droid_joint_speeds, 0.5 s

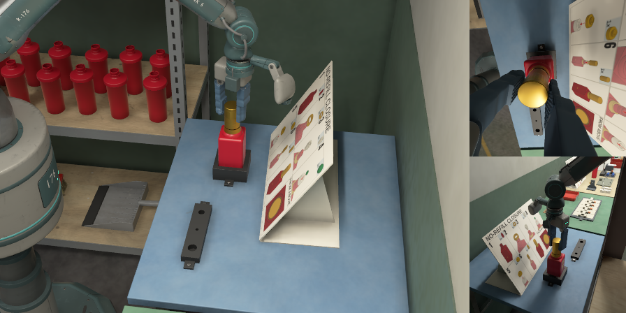R joints -11 43 88 0 49 129, 636 116 992, -1 0 -100, 88 -47 0, 39. Torso joints 262. Base. Camera 634 -1204 1955, -1 77 -64, 100 1 0

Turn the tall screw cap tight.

[0.00, 0.01, -0.02, 0.00, 0.02, -0.14, 0.45, 0.000, 0.000, 0.000, 0.000]
